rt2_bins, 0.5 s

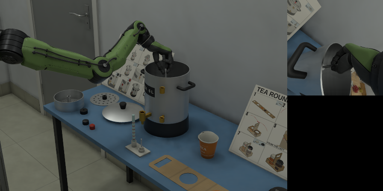R 456 -681 270, -40 -24 -88, 52 -86 0, 1, tips 15 37 124, 24 53 125, 6 54 125, -10 43 55. Base. Camera -1312 -847 1026, 89 13 -44, 14 -99 -1

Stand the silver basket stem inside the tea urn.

0 119 123 124 128 128 117 255 128 128 128 128 128 128 128 128 128 128 128 128 128 128 128
